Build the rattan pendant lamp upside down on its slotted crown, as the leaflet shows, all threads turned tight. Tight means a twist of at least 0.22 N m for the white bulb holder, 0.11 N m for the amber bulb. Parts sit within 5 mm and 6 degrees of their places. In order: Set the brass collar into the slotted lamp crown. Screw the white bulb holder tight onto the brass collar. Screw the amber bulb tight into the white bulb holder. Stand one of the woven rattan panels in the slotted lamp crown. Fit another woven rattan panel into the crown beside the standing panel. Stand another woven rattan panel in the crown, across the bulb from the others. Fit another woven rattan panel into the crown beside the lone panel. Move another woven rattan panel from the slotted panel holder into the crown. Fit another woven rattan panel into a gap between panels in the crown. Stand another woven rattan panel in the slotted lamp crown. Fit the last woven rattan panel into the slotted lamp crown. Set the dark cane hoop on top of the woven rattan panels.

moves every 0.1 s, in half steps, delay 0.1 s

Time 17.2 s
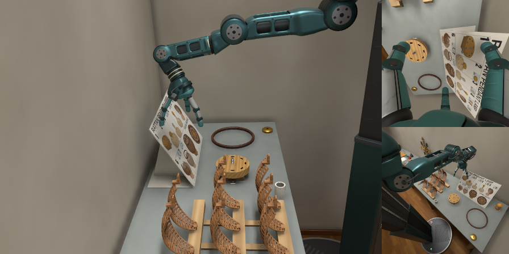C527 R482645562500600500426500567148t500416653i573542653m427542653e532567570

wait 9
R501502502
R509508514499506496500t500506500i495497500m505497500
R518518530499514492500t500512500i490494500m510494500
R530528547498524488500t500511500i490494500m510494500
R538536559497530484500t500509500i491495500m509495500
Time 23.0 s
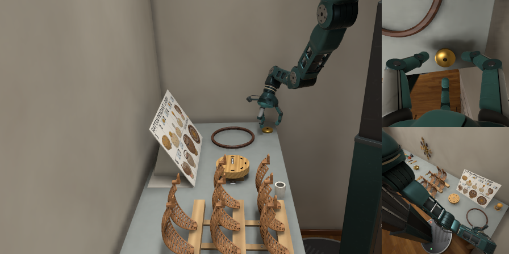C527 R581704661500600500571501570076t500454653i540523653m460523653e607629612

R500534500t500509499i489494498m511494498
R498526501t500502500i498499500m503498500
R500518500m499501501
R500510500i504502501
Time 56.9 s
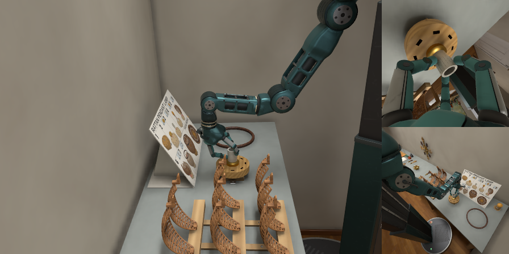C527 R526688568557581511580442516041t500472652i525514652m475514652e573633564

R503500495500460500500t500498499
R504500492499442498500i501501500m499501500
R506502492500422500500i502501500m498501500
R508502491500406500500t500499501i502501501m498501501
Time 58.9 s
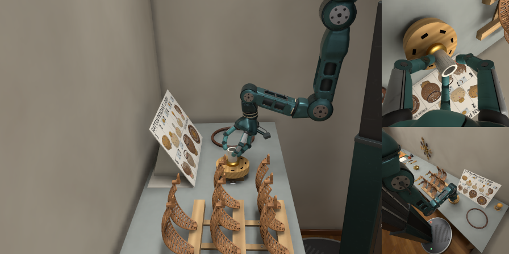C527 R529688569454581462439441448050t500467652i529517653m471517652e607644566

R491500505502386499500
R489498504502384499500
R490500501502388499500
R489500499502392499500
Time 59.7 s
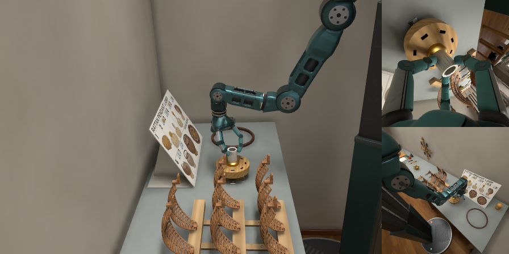C527 R527688569529581449540441430040t500472653i524514653m476514653e582637572

R499500498500476500500t500504497i494496496m505497497
Rt500511497i489493496m510494496
R500498500500498500500t500511497i489493496m511494496
Rt500512497i488493496m512493496
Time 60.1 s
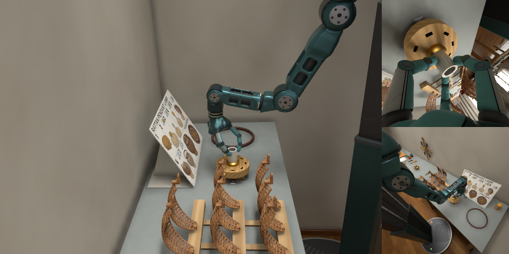C527 R527688569537581454551441437038t500473652i523513652m476514652e579635571

Rt500512496i486492494m513492495
R502498499500506500500t500513496i485491494
R502500499500516500500t500513495i484491493m515491493
R504500501498532501500t500514495i483490492m516490493
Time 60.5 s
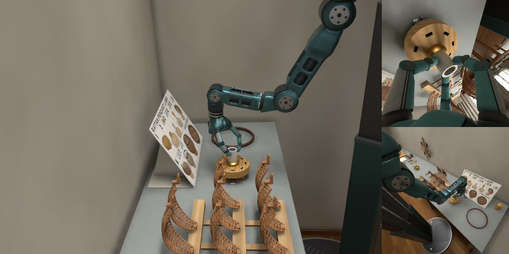C527 R527688569534582453548442434037t500474652i523513653m477513652e580636571

R507498502498550501500t500514494i482489491m517490492
R509500501497570499500t500515494i481489491m518489492
R511500501497588499500t500516494i480488490m519489491
R512498498497602499500t500517493i479488489m520488490
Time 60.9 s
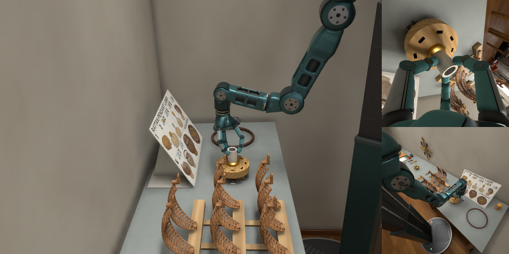C527 R527688570507581442511442420036t500474652i523513653m477513653e589639571

R513500496497610499500i478487488m521487489
R513500494498612501500t500518492i477486487m522487488
R510498491498614501500t500519492i476486487m523486488
R507498489497612499500t500520492i475485487m524486487
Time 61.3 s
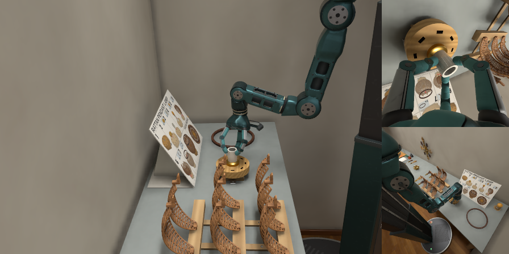C527 R529689569462581455449442437036t500474652i523513652m477513652e604643567

R505498488498610501500t500520491i474485485m525485486
R503498489498608501500t500521491i473484485m526485485
R500498487497606503500t500522490i472484484m527484484
R498498488497606503500i471484483m528484484
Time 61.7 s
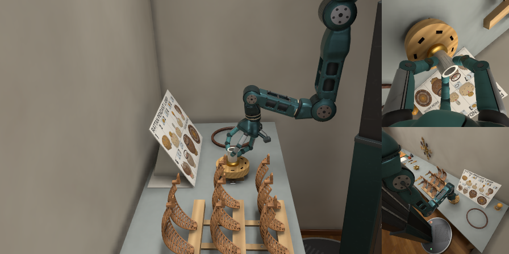C527 R529689568442581496419442492035t500475652i522513652m477513652e613644564

R496498489497604503500t500523489i470483482m529483482
R493498490499604503500t500524489i469483481m530483482
R491498490499610503500t500524488i468482480m531482480
R489498493499614503500t500524489i469483481m530483482
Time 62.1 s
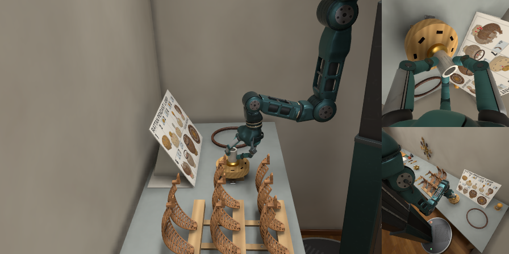C527 R529689567452581533432441544035t500475652i522513652m477513652e611644563

R488498495499614503500t500526487i467481478m533481479
R487498498499614504500t500523489i469483480m530483481
R487498500501614504500t500521491i472484483m527484484
R486498502501616502500t500519492i473485485m526485486
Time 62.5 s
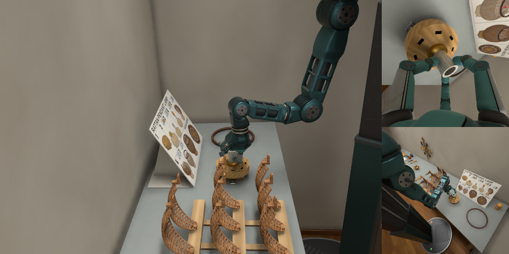C527 R528689566497581559496441581035t500475652i523513652m477513652e593641559

R487498506501616502500t500522490i470483482m529484483
R490498507501614502500t500525488i467482479m532482480
R492498509503610501500t500522490i470484482m529484483
R495498510502602499500t500524488i467482479m532482480
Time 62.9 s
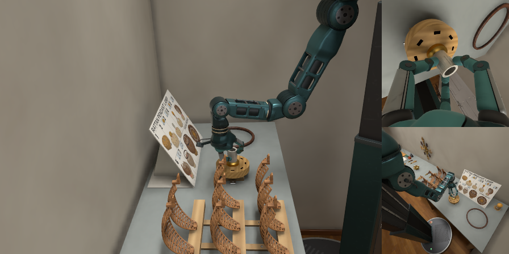C527 R526689567542581541558442557035t500475652i523513652m477513652e578635560

R497498509502588499500t500525487i466481477m533481478
R499498509502570499500i466481477
R500498506503550501500t500525488i466481477
R501498504502532499500i466481477
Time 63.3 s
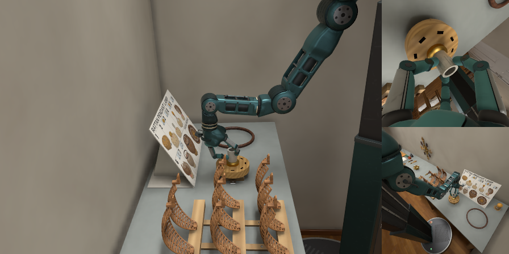C527 R526689568556581514579442519035t500476651i523513652m477513652e574633563

R503498501502516499500
R503498501i465482477m533482478
Ri465482477m533482478
Ri465482477m533482478
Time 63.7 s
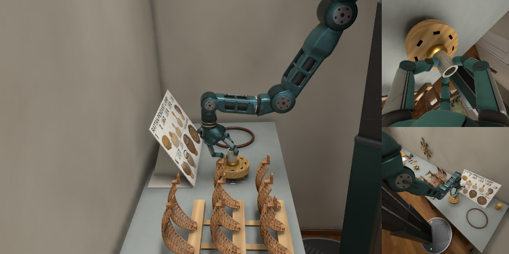C527 R526689568557582510581442513035t500476651i522513652m477513652e574633564

Rt500519492i473486485m526486486
Rt500507497i490495496m510495496
R502498499499498498500t500499500i501500500m499500500
Rt500499500
R502498499499496498500t500499500i501501500m499501500
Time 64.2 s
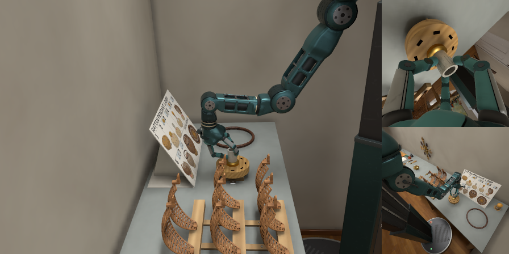C527 R526689568557581510580442514039t500473652i524514653m476514653e573633564

R502500499502490499500t500499500i501501500m499501500
R501500497502478499500t500496500i505503500m496503500
R503500495500460500500t500494500
R505500494500442500500t500493500i503502499
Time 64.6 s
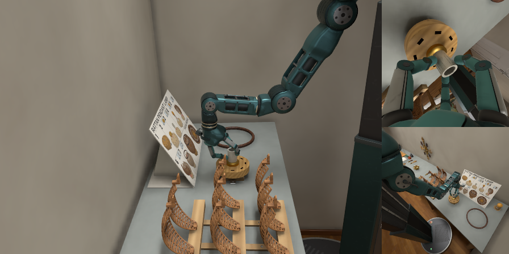C527 R526688568555581520577442527047t500469652i528516653m472516653e574633562

R506500492500422500500t500497500
R508500491500404500500
R508500493500394500500
R511500494502388499500
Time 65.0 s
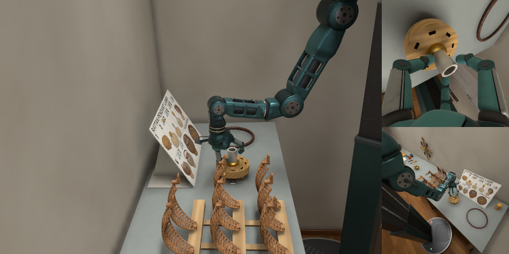C527 R527689567530581550544442569051t500466652i529517652m471517653e583637559

R511500496502386499500
R513500500499386498500
R511500503499386498500
R510500505502386499500
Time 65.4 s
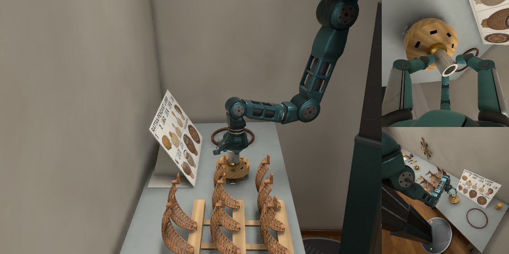C527 R528688567489581558486441580051t500466652i529517652m471517653e594641559

R509500508502386499500
R507502508502386499500
R505502509500390500500
R503500510502394499500
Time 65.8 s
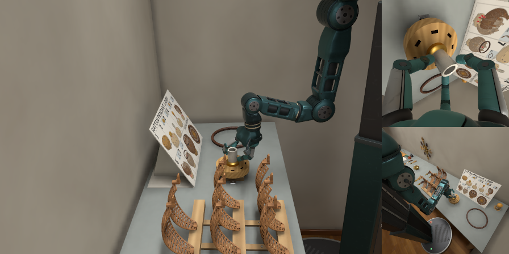C527 R529689568450581531432441543051t500466652i529517652m471517653e609644563

R501500508502396499500
R499500509502396499500
R497500509502394499500
R494500508502392499500
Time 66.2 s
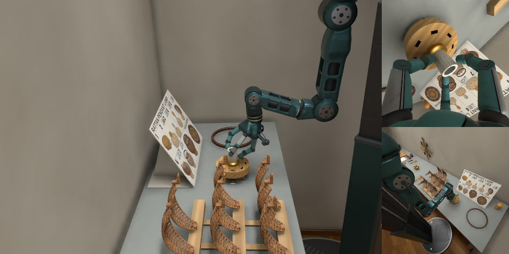C527 R529688569443581483423441476051t500466652i529517652m471517653e612644564

R492500509502388499500
R492500507502386499500
R491500505502386499500
R490500503502386499500
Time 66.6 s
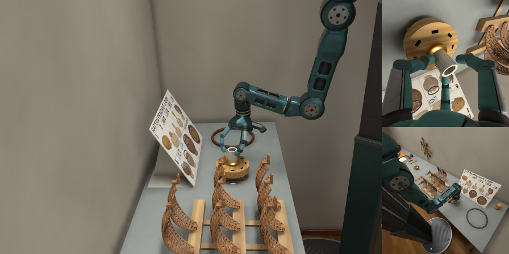C527 R528689569468581450458441431051t500466652i529517652m471517653e603643567

R490500501502388499500
R489498499500392500500
R491498499500404500500t500504501i496498501m506497500
R493500498502420499500t500510501i491495501m510494500
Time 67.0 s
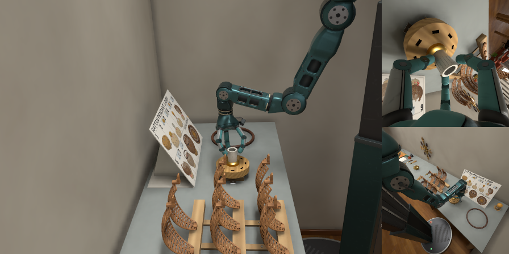C527 R527688569519581444526441424049t500467652i528516652m472516653e584638572

R497500497503440501500t500511500i490494500m505497499
R499500496501458502500t500506500i495497500m506497500
R499500498500476500500t500506497i492496496m508495496
R501500497500490500500t500515493i481489490m520488490
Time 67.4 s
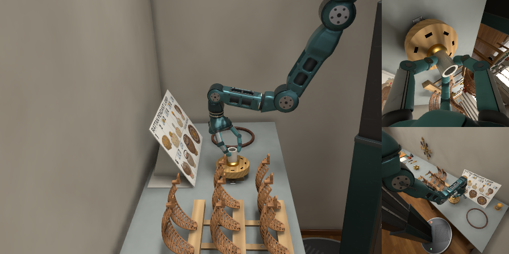C527 R527689569536581454550442436038t500473653i524514654m477513653e579635571

Rt500523488i471484482m529483482
R502498499t500523489m529483482
Rt500524488i469482480m531482480
R502498499498506501500t500524488i468482479m533481478
R504498501497516499500i467482479
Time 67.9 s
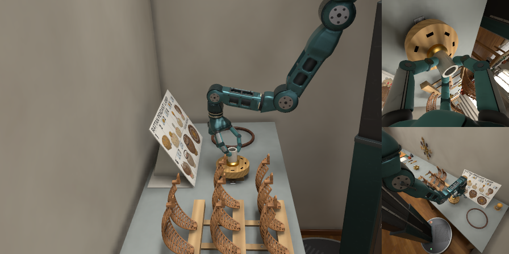C527 R527689569536582455551442436035t500475651i523513652m478513652e580636571

R504496501499532498500t500524488i467482478
R507498502499550498500
R509498501498570501500
R511498501498588501500
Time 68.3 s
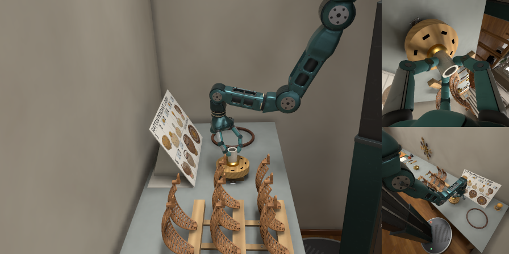C527 R527689569525581448535442427034t500475651i523513652m478513652e583637571

R512498498498602501500
R513498496497610499500
R513498494497614499500
R512498490498614501500
